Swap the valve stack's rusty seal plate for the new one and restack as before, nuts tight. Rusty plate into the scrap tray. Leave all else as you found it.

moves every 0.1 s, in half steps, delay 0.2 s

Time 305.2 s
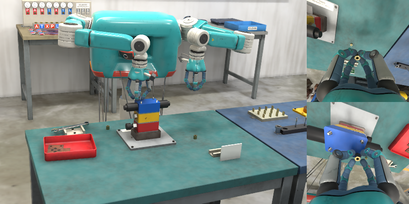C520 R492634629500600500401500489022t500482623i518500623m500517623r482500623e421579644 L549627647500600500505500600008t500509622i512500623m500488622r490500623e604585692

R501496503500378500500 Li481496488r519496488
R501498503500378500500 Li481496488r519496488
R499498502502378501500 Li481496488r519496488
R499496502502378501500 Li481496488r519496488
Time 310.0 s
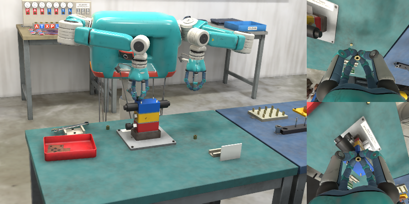C520 R492634629500600500571500571016t500486622i515500622m500515623r485500623e421576645 L549627647500600500505500600008t500509622i512500623m500488622r490500623e604586692

R498498504500378500500 Li480496488m501520487r519496488
R499498502500378500500 Li480496488m501520487r519496488
R500496500500378500500 Li480496488m501520487r519496488
R501496503500378500500 Li480496488m501520487r519496488
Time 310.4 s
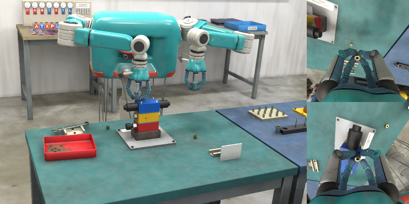C520 R492634629500600500489500599021t500483623i517500623m500518623r482500623e421578644 L549627647500600500505500600008t500509622i512500623m500488622r490500623e604586692

R501498503502378501500 Li480496488m501520487r519496488
R499498502502376501500 Li480496488m501520487r519496488
R499498502500378500500 Li480496488m501520487r519496488
R499498502500378500500 Li480496488m501520487r519496488
